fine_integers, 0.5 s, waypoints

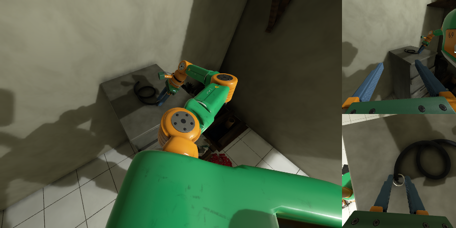R 222 -511 20, 52 19 -83, 35 -94 1, 30. L 316 105 209, 22 -97 -9, -98 -22 2, 80. Camera 89 -105 494, 9 -57 -82, -98 -18 1
22156,-51059,1978,-28739,-5253,-8742,2962,31629,10453,20886,14475,-11347,13063,8000

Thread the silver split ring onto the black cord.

22710,-50201,2855,-30406,-5618,-5552,2362,31555,10534,20820,14461,-11326,13055,8000
